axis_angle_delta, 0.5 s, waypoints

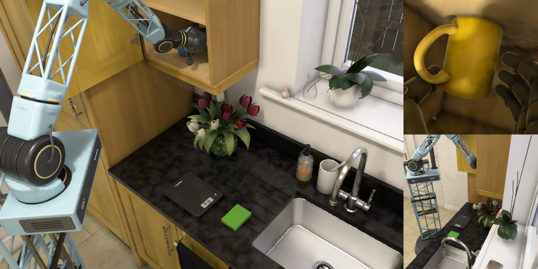R 612 712 571, 80 48 -36, -56 82 -14, 92, tips 0 -59 176, 30 57 178, 0 56 178, -30 56 178. Camera 546 -774 1314, -2 77 -64, 100 -3 -8

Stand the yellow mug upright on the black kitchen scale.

position: 0.0 0.0 0.0; gripper: 7.5; thumb: 0.0 0.6 0.0; index: 0.0 -0.6 -0.1; middle: 0.0 -0.6 -0.1; ring: 0.0 -0.6 -0.1
